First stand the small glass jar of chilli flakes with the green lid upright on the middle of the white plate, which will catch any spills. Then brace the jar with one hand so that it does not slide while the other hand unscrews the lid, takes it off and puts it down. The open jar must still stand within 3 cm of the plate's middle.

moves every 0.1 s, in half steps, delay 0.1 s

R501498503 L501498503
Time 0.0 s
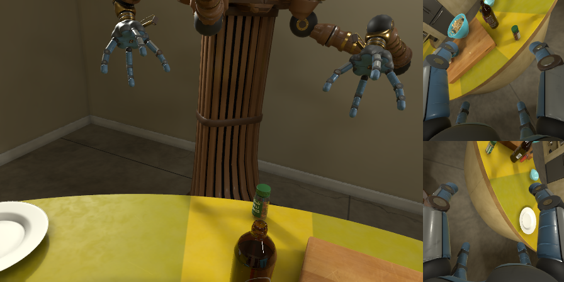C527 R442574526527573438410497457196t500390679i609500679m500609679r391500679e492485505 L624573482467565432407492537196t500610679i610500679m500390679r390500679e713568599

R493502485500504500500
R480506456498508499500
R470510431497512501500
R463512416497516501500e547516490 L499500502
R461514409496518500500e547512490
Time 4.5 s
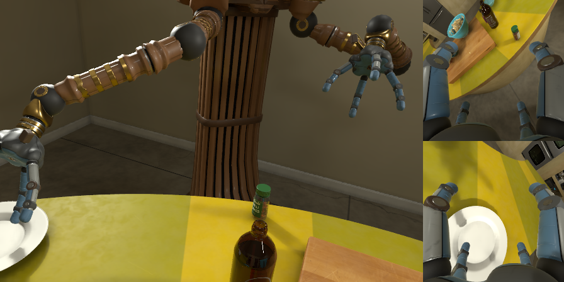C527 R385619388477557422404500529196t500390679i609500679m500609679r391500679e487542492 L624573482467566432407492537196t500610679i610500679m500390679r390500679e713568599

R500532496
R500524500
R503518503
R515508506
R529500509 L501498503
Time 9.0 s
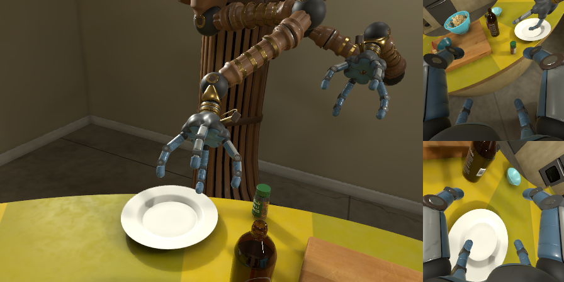C527 R501613420491561422401498511169t500405679i593500679m500593679r406500679e582518527 L616576480459561432410461520169t500595679i593500679m500407679r407500679e707579596

R522480534509464499500t500505500i489500500m500489500r511500500 L464512493512486530500t500494500i489500500m500511500r511500500
R523488534507464498500t500507500i496500500m500496500r505500500 L464510493512486530500t500493500i489500500m500511500r511500500
R523492536507464498500t500509500i496500500m500496500r505500500e478486483 L466510494512486530500t500492500i489500500m500512500r512500500
R522494538505464498500t500509500i497500500m500497500e475488480 L466510494512486530500t500491500i488500500m500512500r512500500
R525494537503462497500t500501500i492500500m500492500r508500500 L464510493514486531500t500491500i488500500m500512500r512500500
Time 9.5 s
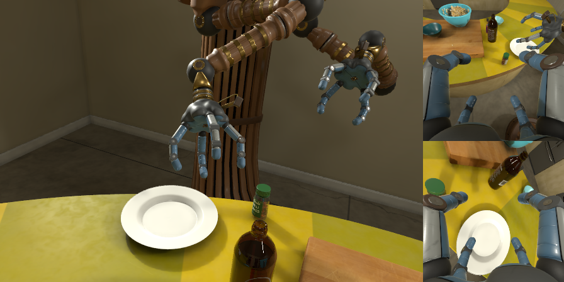C527 R508609430516567427403498477148t500415679i582500679m500582679r418500679e578512524 L606579477451556433424435501142t500585679i577500679m500424679r424500679e700590593

R523496536503462497500t500514500i472500498m500472498r528500498 L464512493515486529500t500491500i488500500m500512500r512500500
R523498536501464496500t500501500i500500499m500500499r499500500 L464512493515488529500t500491500i488500500m500512500r512500500
R527500536500464496500t500502500i506500500m500506500r493500500e476506478 L464510493515488529500t500491500i488500500m500512500r512500500
R528502534500462496500 L467510492517488530500t500489500i488500500m500511500r511500500
R530506528498462493500 L466510494517488530500t500488500i495500500m500505500r505500500
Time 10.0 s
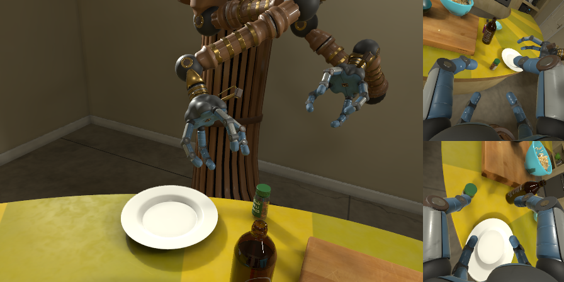C527 R517608440540567437416500446136t500421679i576500679m500576679r424500679e573512520 L596582474444551435447417481110t500570679i559500679m500441679r441500679e691600591

R535512521498462493500r498500500 L466512494517488530500t500488500i495500500m500505500r505500500
R535518515496464494500 L464512493517490530500t500488500
R535524509496464494500 L467512492519490530500t500492498i484500496m500516496r516500496
R532530499495464492500e471540470 L466512494519490529500t500498500i499500500m500501500r501500500
R531532492495466492500e467542468 L466510494519490529500t500499500
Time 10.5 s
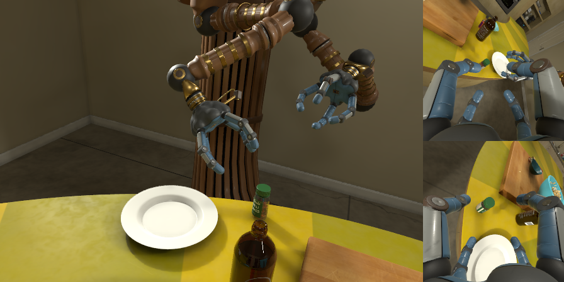C527 R527613444562562453438501421139t500421679i579500679m500579679r420500679e569519515 L587586472436545437475411461081t500553678i547500678m500453678r453500678e682609589

R530534488496478494500e480540480 L468508494517490528500
R528532487497490497500e495532492 L472508496515492523500
R517518494e499518497 L483506500510496514500t500499500
R506504500 L495500502
hold
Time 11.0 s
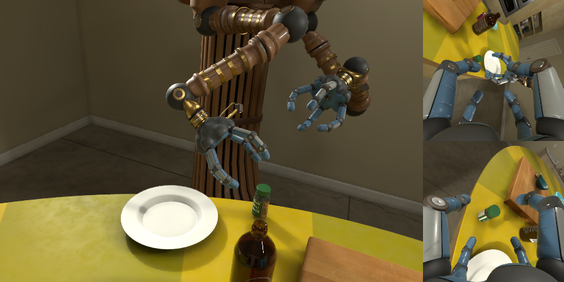C527 R534620442571559460450501413139t500421679i579500679m500579679r420500679e565527511 L580588470432541439495414448086t500553679i552500679m500448679r448500679e674615588

hold
hold
hold
hold
R497500501 L499496504
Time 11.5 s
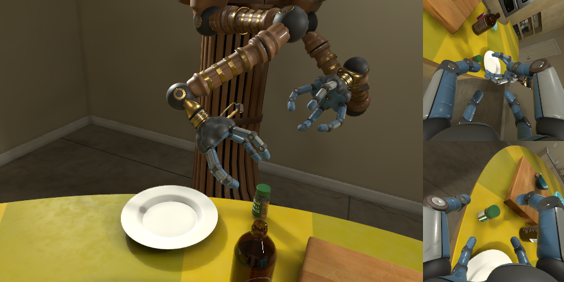C527 R534620442570559460450501413139t500421679i579500679m500579679r420500679e565527511 L580588470432540439495414449085t500553679i552500679m500448679r448500679e674615588

hold
R499498502
hold
hold
R515510493
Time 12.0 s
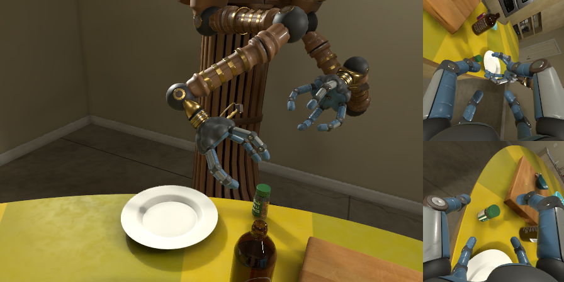C527 R534620441570559460450501413139t500421679i579500679m500579679r420500679e565527511 L580588470432540439495414449085t500553679i552500679m500448679r448500679e674615588

R532522482
R537528480
R537526482497500501500
R532524484e511514506
R526520486e504512501
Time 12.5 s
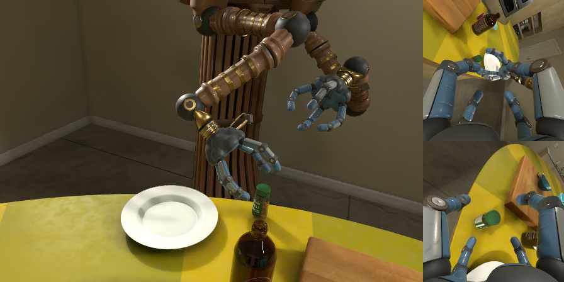C527 R543627436571559460450501413139t500421679i579500679m500579679r420500679e568531512 L580588470432540439495414449085t500553679i552500679m500448679r448500679e674615588

R521516491e502510501
R517512494
R508506496
hold
hold
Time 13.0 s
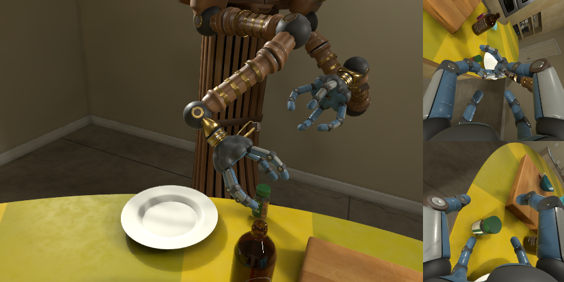C527 R547631434570559460450500413139t500421679i579500679m500579679r420500679e569532513 L580588470432540439495414449085t500553679i552500679m500448679r448500679e674615588

hold
hold
Rt500530500m500481500
Rt500520504m500490504
Rt500519504m500491504
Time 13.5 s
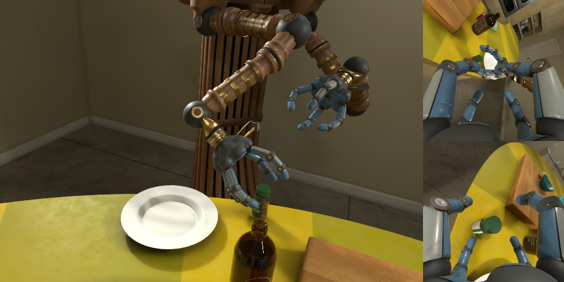C527 R547630434570559460450500413117t500435680i579500679m500572679r420500679e569532513 L580588470432540439495414449085t500553679i552500679m500448679r448500679e674615588

Rt500519502m500491504
Rt500524499m500486502
Rt500526496m500484500
Rt500519496m500483499
Rt500511497m500483498
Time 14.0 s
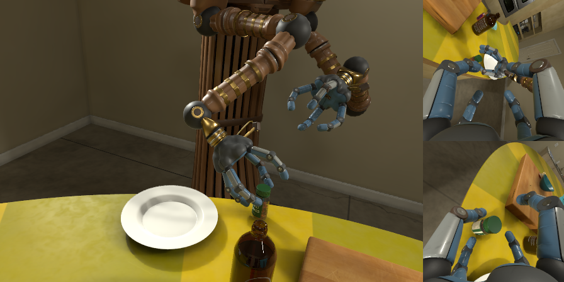C527 R547630434570559460450500413068t500468681i579500679m500555684r420500679e569532513 L580588470432540439495414449085t500553679i552500679m500448679r448500679e674615588

Rm500484498
Rm500485498
Rm500485497
Rm500486497
Rm500491498
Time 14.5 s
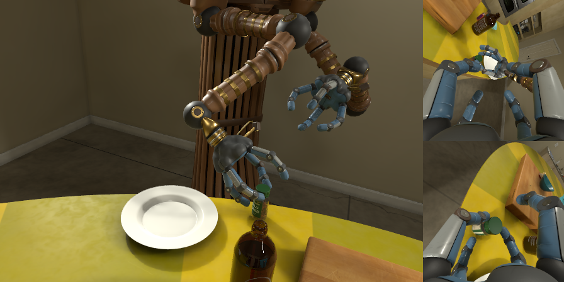C527 R547630434570559460450500413038t500475679i579500679m500532681r420500679e569532513 L580588470432540439495414449085t500553679i552500679m500448679r448500679e674615588

Rm500490498
Rt500502499m500487496
Rt500504498m500484494
Rt500506497m499483492
Rt500510496m499485492
